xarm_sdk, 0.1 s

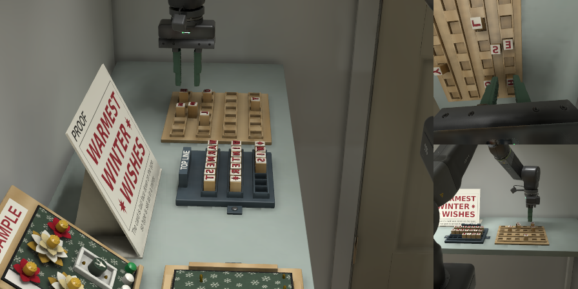R 610 -316 67, 0 1 -100, 100 0 0, 27. Base. Camera 501 1077 597, 3 -90 -44, -100 -4 1
arm.set_servo_cartesian([609.7, -316.0, 67.2, -179.8, -0.5, 90.0])
arm.set_gripper_position(208)
base.move(0.0, 0.0, 0.0)

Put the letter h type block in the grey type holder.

arm.set_servo_cartesian([618.8, -332.0, 60.3, -180.1, -0.1, 90.0])
base.move(-0.1, 0.0, 0.0)
